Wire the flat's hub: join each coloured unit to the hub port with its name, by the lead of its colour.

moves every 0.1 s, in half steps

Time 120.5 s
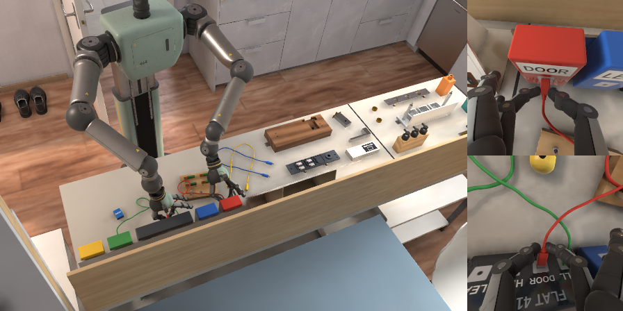C550 R455876474520598499584483551004t500484644i523598633m500506646r477598633e383769506 L513874495532575442410504456008t500513642i523422645m500487645r477422645e525784596

Ri500494505m500456462r500494505
Rt500533480i500494505r500494505
Rt500531482i500493505m500460465r500493505
Ri500493504r500494504
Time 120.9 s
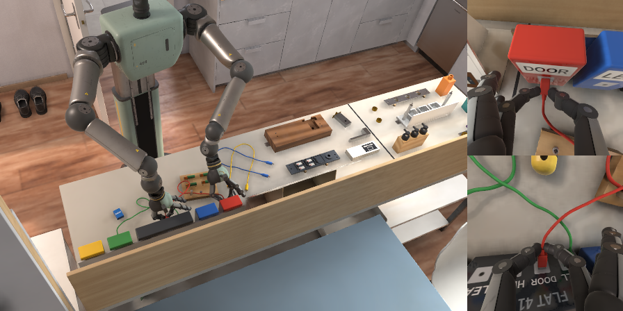C550 R455876474520598499585484551000t500487643i523592637m500503644r477592638e383769506 L513874495532575442410504456008t500513642i523422645m500487645r477422645e525784596

R508496499498498498500i500493504r500497502
R507494495t500530482i500493504r500497502
R509492493500498496500i500493504r500497502
R511492491
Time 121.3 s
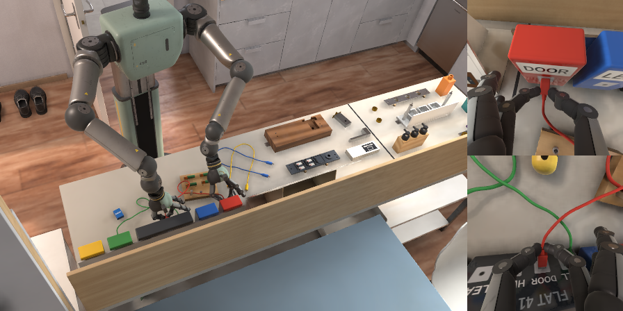C550 R455876474520598499584483551000t500487643i523583643m500503644r477587641e383769506 L513874495532575442410504456008t500513642i523422645m500487645r477422645e525784596

R512492486i500495502
R516492484
R518490482i500497501
R518490480
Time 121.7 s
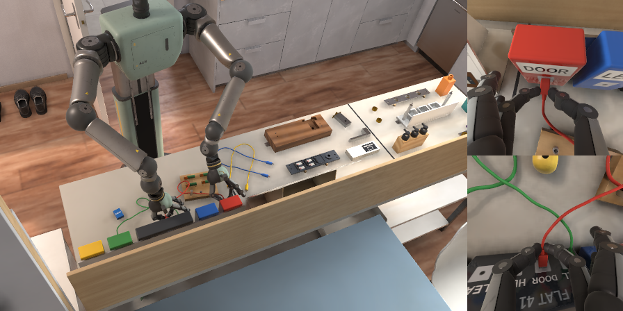C550 R455876473520598500584483551000t500487643i523578645m500503644r477586642e384769506 L513874495532575442410504456008t500513642i523422645m500487645r477422645e524784596

R519488477
R521488475
R523488475
hold
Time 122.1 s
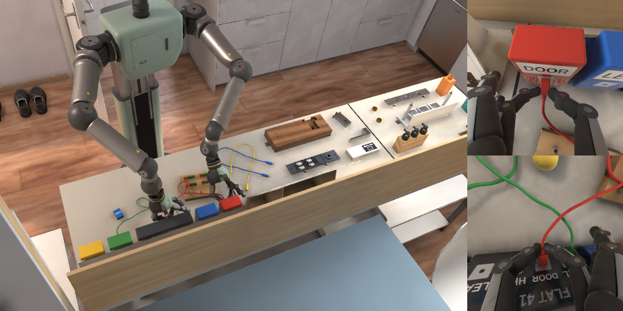C550 R455876472519598500584483551000t500487643i523578645m500503644r477586642e385770506 L513874495532575442410504456008t500513642i523422645m500487645r477422645e524784596

hold
hold
R512490486 L497502504
R507492493m500460466 L492504513t500477488m500537477
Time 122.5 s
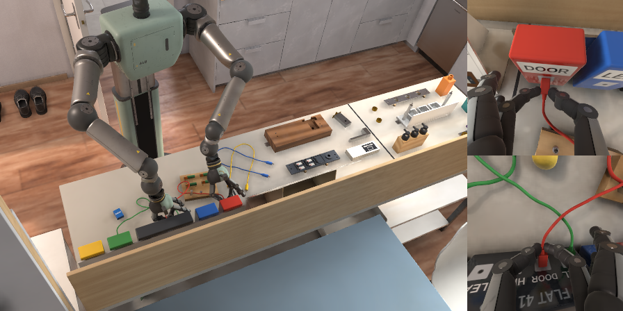C550 R455876472520598500584483551000t500487643i523578645m500503644r477586642e385770506 L513874496532574442410504456009t500513643i523422645m500487646r477422645e525784596

R501494496t500522489i500506497m500470478r500505497 L490504517t500492496m500514494
R498496498t500505498i500514492m500496495r500508494 L489504522t500500499m500501500
R498496496t500492502i500519489m500515502r500514489 L488504520t500500499m500499500
R498496496t500489502i500515491m500518502 Lt500500499
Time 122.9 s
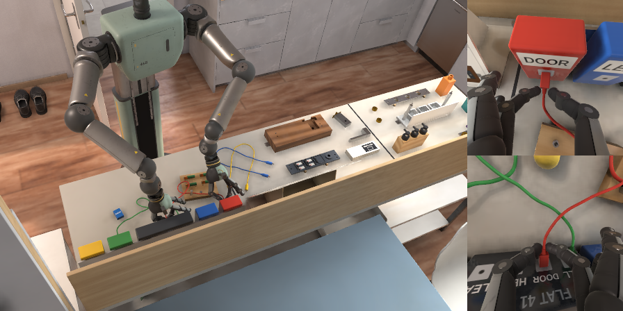C550 R455877472521598499584483551003t500487643i523590638m500507644r477592638e382769506 L512874498532575442410504456011t500514643i523422645m500486646r477422645e526784597

R500496496t500487503i500511491m500518503r500510492 Lt500501500
Rt500489502i500506494m500509501 Lt500506501i500490495m500495500r500490495
Rt500496501m500502500r500506495 Lt500507502i500486492m500494501r500485491
R497496504t500501500 L499496506i500483489r500484491
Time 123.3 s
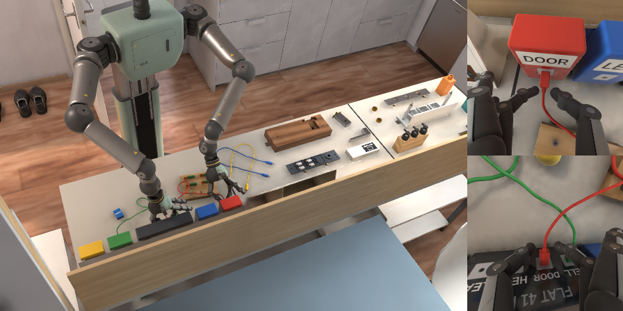C550 R455876471521598499584482552030t500475645i523598633m500522647r477601631e382769506 L512875498532575442410504456019t500519643i523412640m500482646r477412640e526784597

R493480507 L496484515t500504502i500485489r500487491
R489462511i500504496m500499500 L491468523t500503501i500489492m500498500r500489492
R480438521r500501499 L487446540i500493495r500496496
R468422530498500500500e452452502 L487430554i500497497
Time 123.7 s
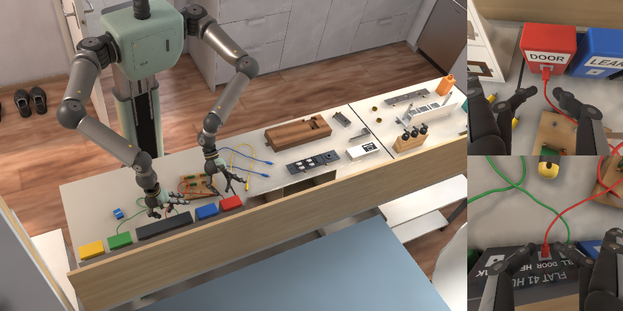C550 R451867474522598499584482552027t500477645i523598633m500521646r477602630e376765506 L509866504532575442410504456025t500522645i523398630m500479647r477403634e530780600

R460416537492498497500 L492420562i500499499r500496496
R457422542485498494500i500506494 L494420561i500498498r500494495
R455430544481500490500 L499424559
R453436544474500487500i500504496 L501432556
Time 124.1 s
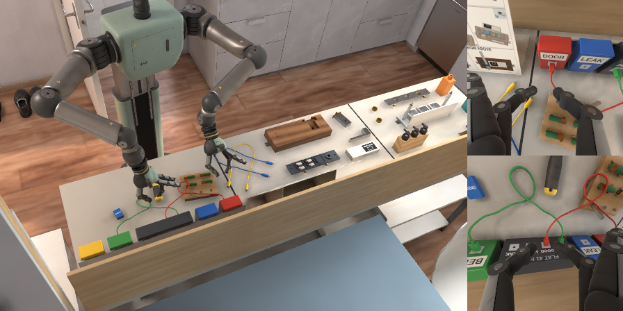C550 R442850482527595486583484554026t500477645i523599632m500521646r477601630e357757508 L508850517532574441410504456025t500522645i523399631m500479647r477399631e537771607

R455444546468500486500i500504496 L505438554
R456452548464500484500 L506442552
R458460548464500482500i500504496 L510448549
R463470543466500484500 L509460543
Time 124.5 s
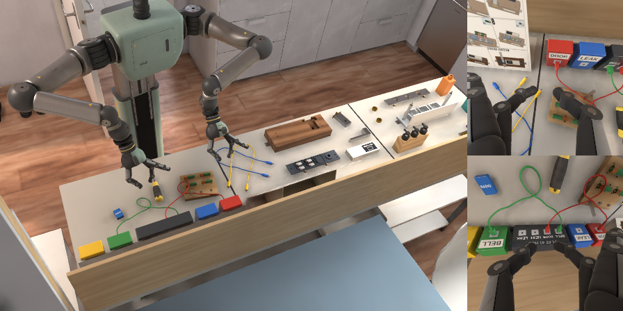C550 R432840491538584462581489557026t500477645i523598633m500521646r477601630e335759516 L510838528532575441410504456025t500522645i523399631m500479647r477397629e542764614

R474486532476500489500 L506480530
R486500518487500496500 L504496516
Ri500504496 L505502507
hold
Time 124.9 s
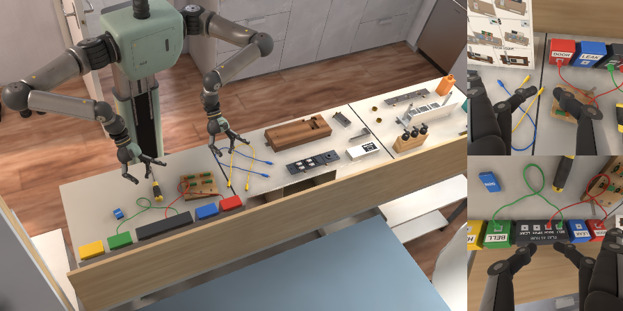C550 R430840494541579455581492558026t500477645i523598633m500521646r477601630e328762520 L511837531532575442410504456025t500522645i523399631m500479647r477397629e544762616

hold
R501496506500500498500
Ri500504496
R499498504
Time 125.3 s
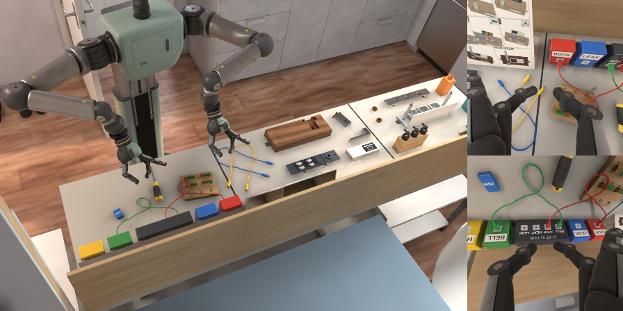C550 R430840495542579455581491558026t500477645i523598633m500521646r477601630e327762520 L511837531532575442410504456025t500522645i523399631m500479647r477397629e544762616

hold
L500500502t500508503m500492502
Ri500504496 Lt500525506m500475505
Lt500539504m500458503
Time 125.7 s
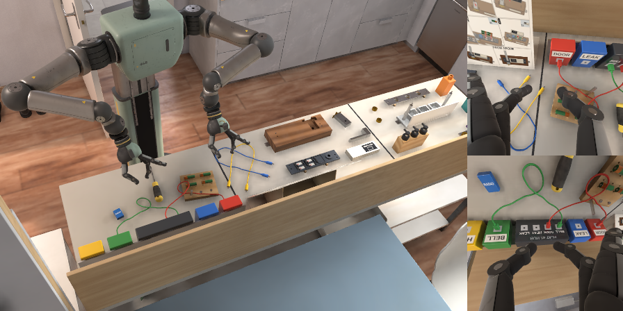C550 R430840494542579455581491558026t500477645i523597634m500521646r477601630e327762520 L511837531532575442410504456054t500535649i523399631m500464651r477397629e544762616

Lt500543498m500457497
Lm500470495
Lt500521495
Ri500504496
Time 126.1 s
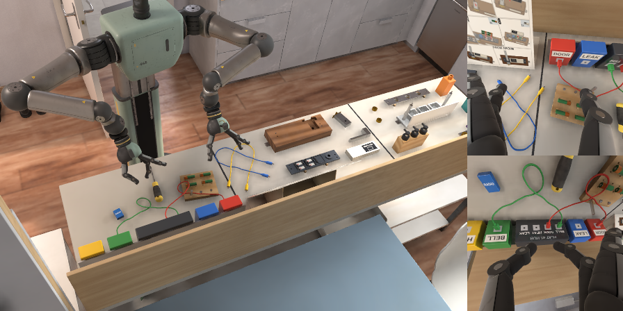C550 R430840494542579455581491558026t500477645i523597634m500521646r477601630e327762520 L511837531532575442410504456126t500572646i523399631m500427647r477397629e544762616

Lt500506498
hold
Rt500493503m500507503
Rt500476505i500504497m500525505
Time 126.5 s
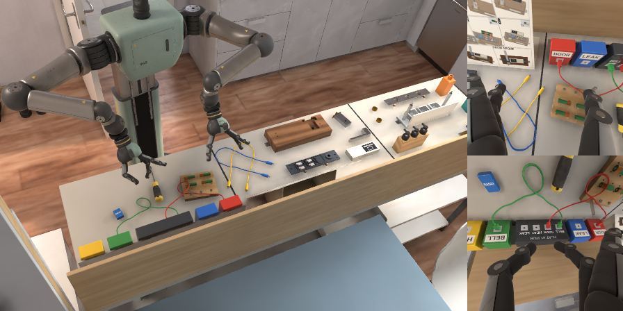C550 R430840494542579455581491558033t500474647i523597634m500525648r477601630e327762520 L511837531532575442410504456126t500575645i523399631m500426647r477397629e544762616

Rt500462503m500541502
Rt500457498m500544497
Ri500504496
Rt500480496
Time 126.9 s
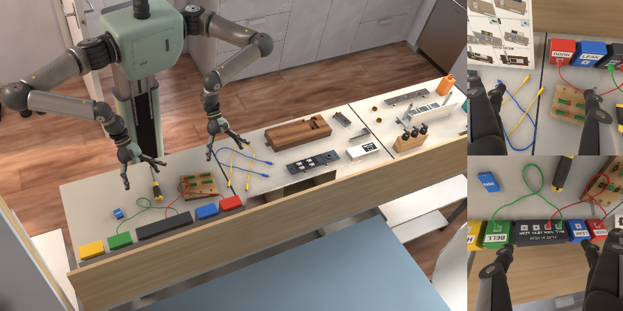C550 R430840494542579455581491558120t500432648i523600632m500571648r477601630e327762520 L511837531532575442410504456126t500575645i523399631m500426647r477397629e544762616

Rt500488496i500504497
Rt500494498i500502498m500502499
Ri500504497
Ri500502498 B498505498
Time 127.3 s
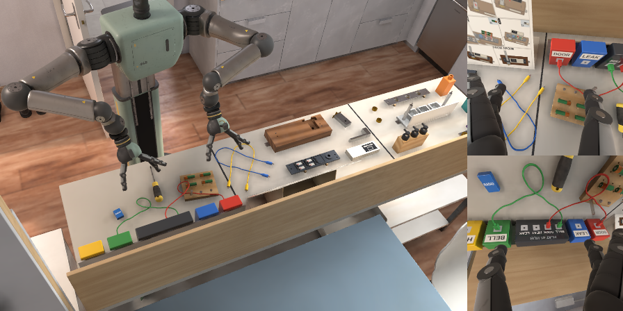C550 R430840494542579455581491558126t500425645i523602630m500573647r477601630e327762520 L511837531532575442410504456126t500576645i523399631m500426647r477397629e544762616

Ri500501499 B493514494
B488525489
Ri500502498 B483535485
B479544481
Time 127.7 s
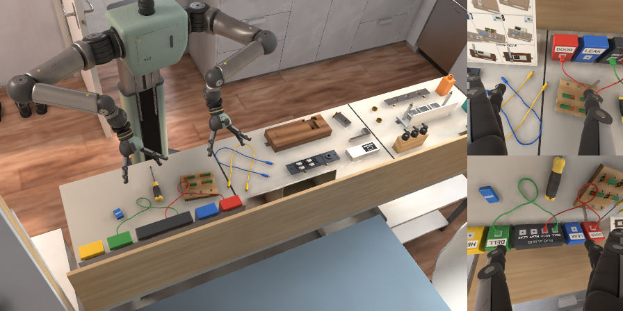C550 R430840505540579453583491555126t500424645i523601631m500574646r477601630e329762532 L513837539530575441409504459126t500576645i523399631m500426647r477397629e548762622

B475550478
B474554477
B473557476
B472558474
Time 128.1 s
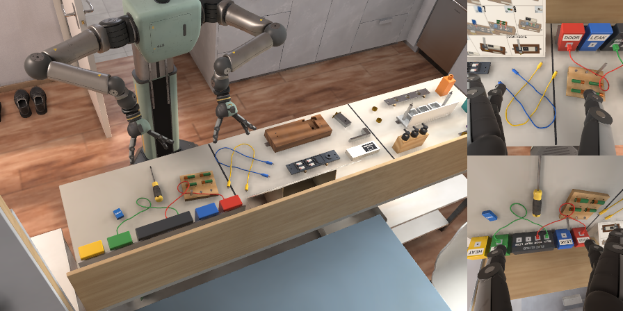C550 R434840529536579450587491549126t500424645i523601631m500574646r477601630e334762561 L518837556525575439406504466126t500576645i523399630m500426647r477397629e559762635

B472558474
B474555476
B476551478
B478545481
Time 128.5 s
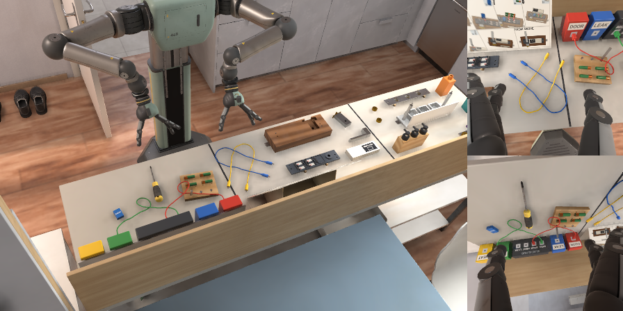C550 R438839551533579448590491543126t500424645i523601631m500574646r477601630e341762591 L524837572521575437404504473126t500576645i523399630m500426647r477397629e571762648

B482537484
R498500498 B486528488
B491519491
B496509496
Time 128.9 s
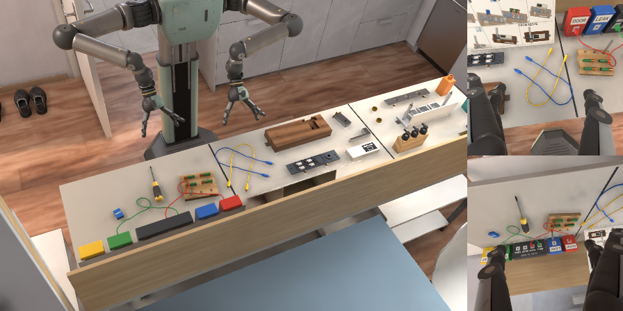C550 R441839561531579447591491539126t500424645i523601631m500574646r477601630e346762607 L528837579518575436403504476126t500576645i523399630m500426647r477397629e578763655

hold
hold
hold
hold
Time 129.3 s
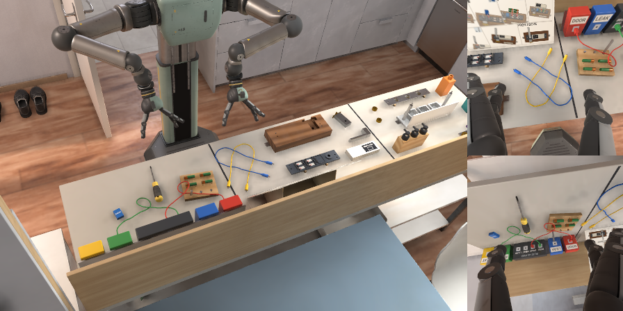C550 R440840559531579447591491540126t500424645i523601631m500574646r477601630e346762607 L527837578519575437403504476126t500576645i523399630m500426647r477397629e578762655

hold
hold
hold
hold
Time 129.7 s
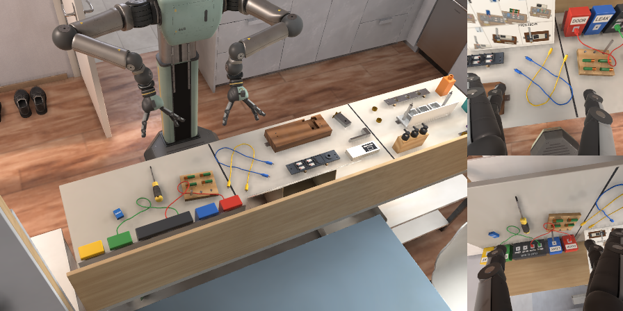C550 R441840560531579447591491540126t500424645i523601631m500574646r477601630e346762607 L528837578519575436403504476126t500576645i523399630m500426647r477397629e578762655

hold
L500502498497492504500t500499500i500499499m500501500
L503508492491484511500t500496500m500504500
L504516483487472522500t500492500m500507500
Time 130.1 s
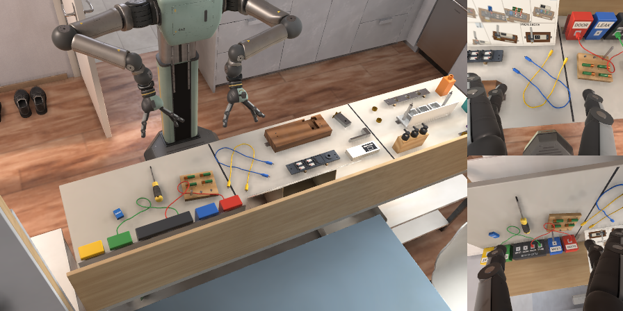C550 R441840560531579447591491540126t500424645i523601631m500574646r477601630e346762608 L528838576520573435405497468126t500573645i523399631m500429647r477397629e578764654

L505522475481460529500t500490500m500509500
L506524471478454533500t500490499m500510499
L508522471478452535500t500491499m500510499
L511520472476452535500t500493499m500510499
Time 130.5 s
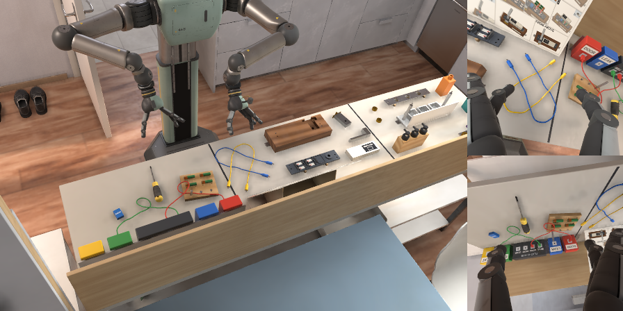C550 R441840560531579447591491540126t500424645i523601630m500574646r477601630e346762607 L529844569525569432426468440101t500561645i523399631m500442647r477397629e576772652

L513518474476450535500t500494500m500510500
L515514476476450535500t500494500m500511500
L517512478476450535500t500493500m500511498
L519512477476452535500t500492500m500511493
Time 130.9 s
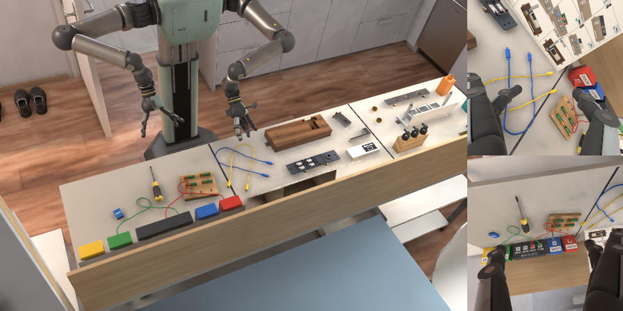C550 R441840560531579447591491540126t500424645i523601630m500574646r477601630e346762608 L532847564532565431460444428084t500556645i523399631m500454646r477397629e573781651

L520510479476452535500t500491500m500511489
L522508481478452535500t500491499m500511487
L524508483478450535500t500491496m500510491
L524508485476450535500t500491492m500510495
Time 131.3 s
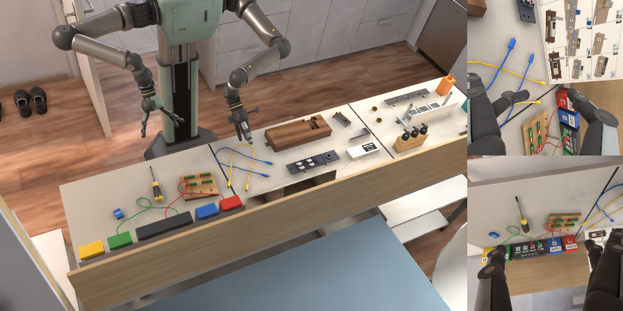C550 R441840560531579447591491540126t500424645i523601630m500574646r477601630e346762607 L537849559540564434505427432060t500546644i523399631m500469632r477397629e570790650

L525508487476452535500t500491489m500510498
L529508488476450535500t500491487m500506499
L531508488478450535500t500491491m500505500
L529510490478450535500t500492495m500503500
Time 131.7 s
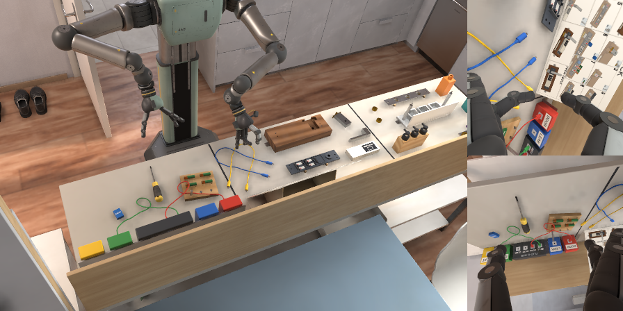C550 R441840560531579447591491540126t500424645i523601630m500574646r477601630e346762607 L544852555547565441552425459037t500532630i523399631m500478631r477397629e567797650

L531510492478448535500t500493498m500503500
L532512496478450535500t500493500
L530512498480450533500t500493501
L530516500480450533500t500497500m500503499
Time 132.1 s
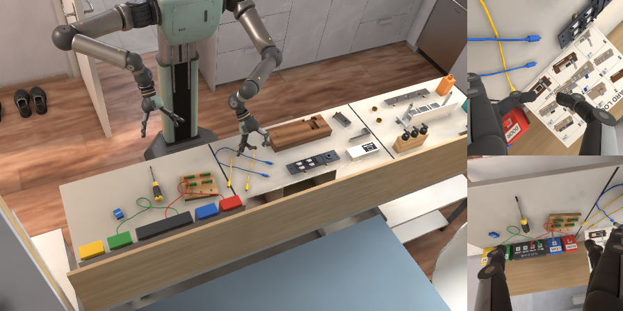C550 R441840560531579447591491540126t500424645i523601630m500574646r477601630e346762607 L551855553550570450580440496027t500525629i523399631m500480631r477397629e563804651

L530518500480448535500t500494498i500501500m500509496r500502502
L531518502480448533500t500499500i500498498m500499500r500500499
L529522506482448532500t500499500m500501500r500500499
L527524509482448532500t500500501i500497498m500495502r500498498
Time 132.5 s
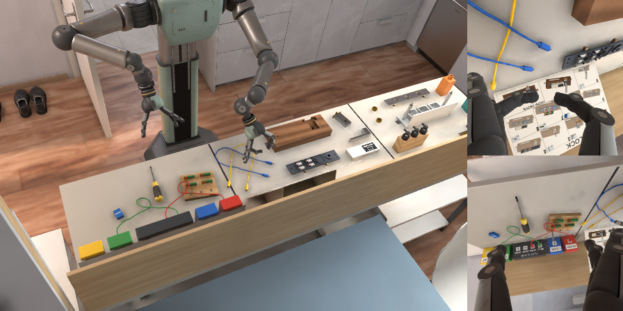C550 R441840560531579447591491540126t500424645i523601630m500574646r477601630e346762608 L558860553550577460586464537022t500522629i523401632m500483630r477401632e559810652

L523526509482448532500i500496496r500498498
L522528511484448532500i500497497
L520532512486448534500r500496496e486512500
L516536512486448534500r500497497e486510500
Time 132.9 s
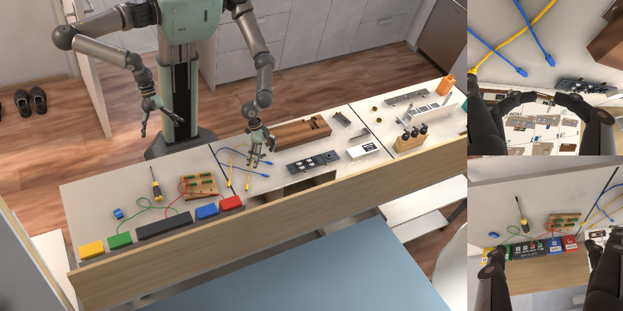C550 R441840560531579447591491540126t500424645i523601630m500574646r477601630e346762608 L561867555544584468572488568024t500522629i523398629m500480630r477401632e556815653

L514540514486446532500r500497498
L512544517490448532500
L508544515491454527500r500496497
L503536510494470519500r500498498
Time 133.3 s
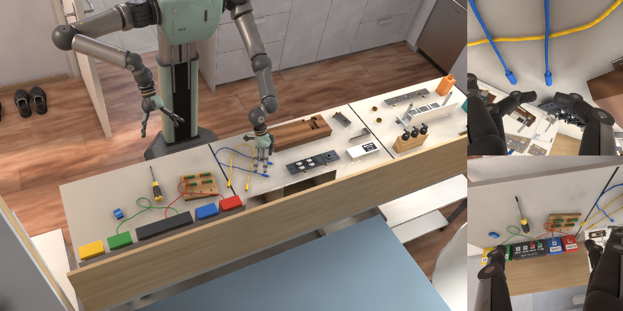C550 R441840560531579447591491540126t500424645i523602630m500574646r477601630e346762608 L564878558533592478538509592025t500522629i523397629m500480630r477398629e552819654

L501522506497486508500
L502506504r500499499
hold
hold
hold
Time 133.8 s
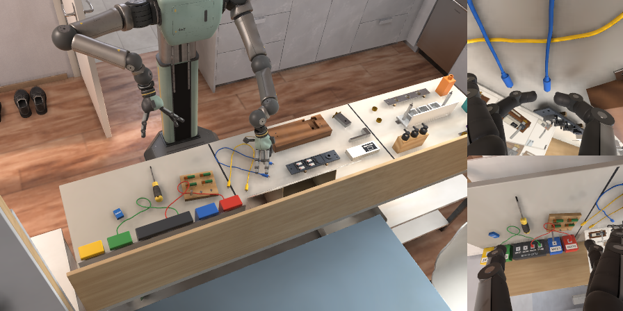C550 R441840560531579447591491540126t500424645i523602630m500574646r477601630e346762608 L564880558532592478535510593025t500522629i523397629m500480630r477399630e552819655

hold
L500502502
L500506500
L502506500
L502506502
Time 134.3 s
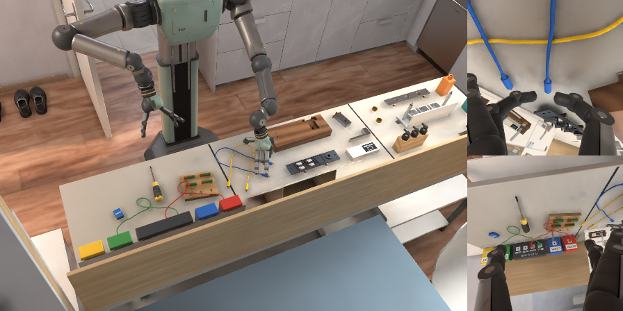C550 R441840560531579447591491540126t500424645i523602630m500574646r477601630e346762608 L564881557532592478535510593025t500522629i523397629m500480630r477399630e552819654

L502506502498502500500
L502506500
L502506502
L500506504
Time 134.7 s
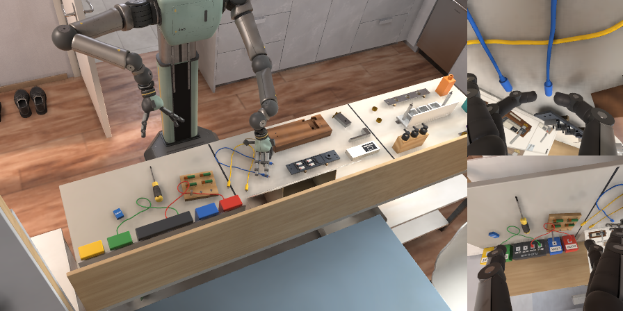C550 R441840560531579447591491540126t500424645i523602630m500574646r477601630e346762608 L564883557532592477536511593025t500522629i523397629m500480630r477399630e553819655

L500508504
L500508502
L500508502
L500508504
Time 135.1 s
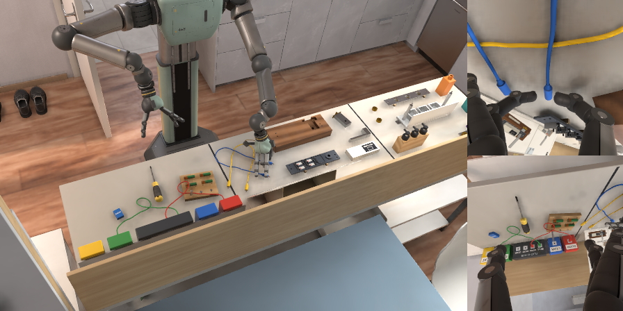C550 R441840560531579447591491540126t500424645i523602630m500574646r477601630e346762608 L564885557532592477536511593025t500522629i523397629m500480630r477399630e553819655

L500508504
L500508504
L500508504
L500508504
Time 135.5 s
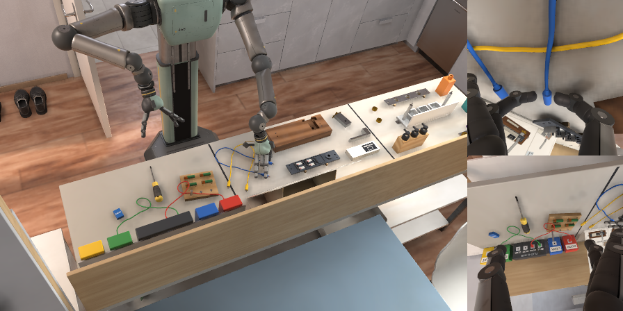C550 R441840560531579447591491540126t500424645i523602630m500574646r477601630e346762608 L564887557532592477536511593024t500522629i523397629m500480630r477399630e553819655

L500498504
Lt500500501
hold
hold
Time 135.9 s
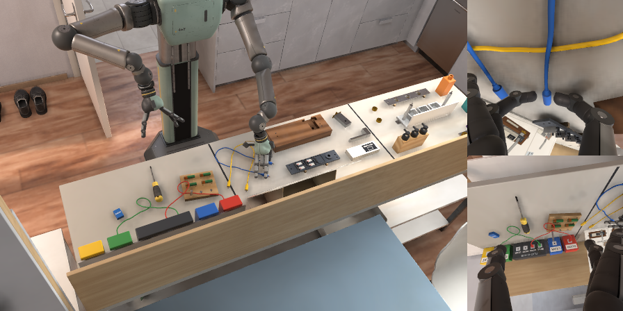C550 R441840560531579447591491540126t500424645i523602630m500574646r477601630e346762607 L564887557532592477536511593024t500522629i523397629m500480630r477399630e553819655

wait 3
L500500502t500498500m500502500r500499499
Lt500495500m500505500
hold
L500500504t500496500m500505500
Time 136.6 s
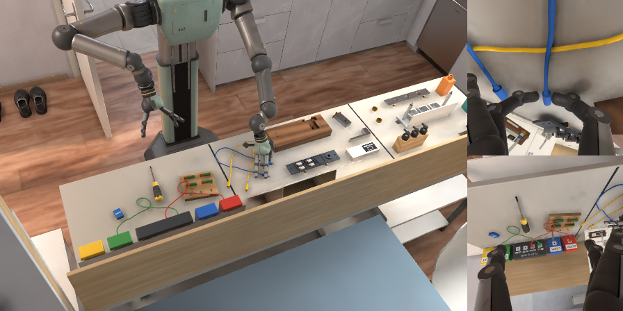C550 R441840560531579447591491540126t500424645i523602630m500574646r477601630e346762608 L564887557532592477536511593016t500518629i523397629m500484630r477399631e552819655

Lt500497500m500505500
Lt500497500m500505500
Lt500497500m500505500
Lt500501500m500501499
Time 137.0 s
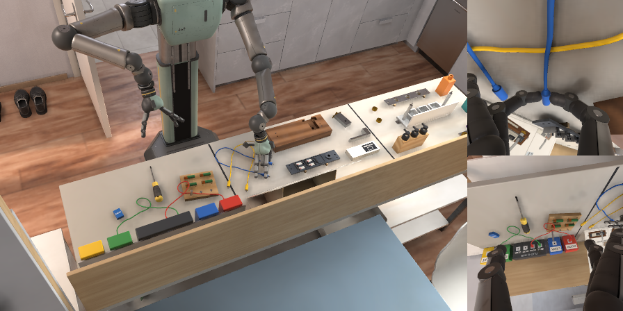C550 R441840560531579447591491540126t500424645i523602630m500574646r477601630e346762608 L564887557532592477536511593010t500516629i523397629m500488631r477399631e553820655

Lt500499499i500503503m500505497r500500499
Lt500496497i500506505m500508495r500503503
Lt500495497m500509495r500506505
Li500506505m500508497r500506505
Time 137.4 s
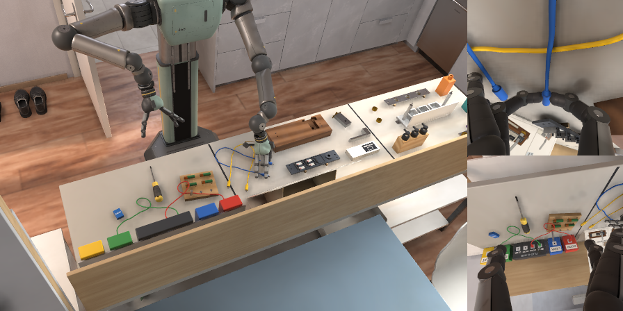C550 R441840560531579447591491540126t500424645i523602630m500574646r477601630e346762608 L564888557532592477536511593008t500516628i523402633m500490629r477403634e553820655

Lt500497499i500506505m500504499r500507505
Li500507505m500503499r500504503
Li500506504
L502496504t500495497i500503502m500507496r500501501
